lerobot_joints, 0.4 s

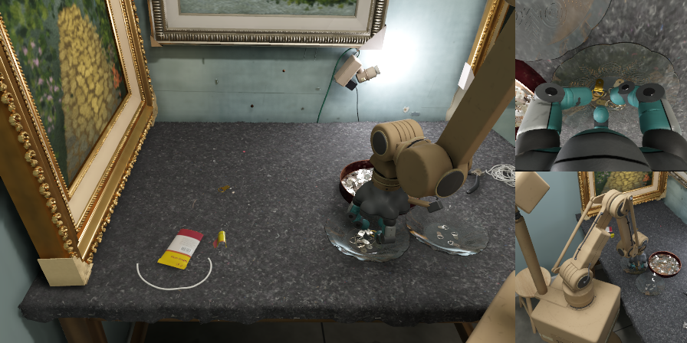R joints 26 43 166 0 90 -108, 419 -191 29, 0 0 -100, 13 99 0, 28, tips 0 -24 110, 22 13 110, -21 12 109. Torso joints 70. Camera 138 465 626, 57 -59 -57, -71 -70 2
{"j1.pos": 26.1, "j2.pos": 43.0, "j3.pos": 165.5, "j4.pos": -0.2, "j5.pos": 89.8, "j6.pos": -108.5, "grip.pos": 21, "thumb_x.pos": 0.0, "thumb_y.pos": -24.4, "thumb_z.pos": 109.6, "index_x.pos": 21.7, "index_y.pos": 12.5, "index_z.pos": 109.7, "middle_x.pos": -20.7, "middle_y.pos": 11.9, "middle_z.pos": 109.4, "t1.pos": 69.9}

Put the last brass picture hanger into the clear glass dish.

{"j1.pos": 24.1, "j2.pos": 39.3, "j3.pos": 159.4, "j4.pos": -0.2, "j5.pos": 89.9, "j6.pos": -99.8, "grip.pos": 21, "thumb_x.pos": 0.0, "thumb_y.pos": -25.1, "thumb_z.pos": 109.4, "index_x.pos": 21.4, "index_y.pos": 12.6, "index_z.pos": 109.9, "middle_x.pos": -21.1, "middle_y.pos": 12.4, "middle_z.pos": 109.5, "t1.pos": 69.9}
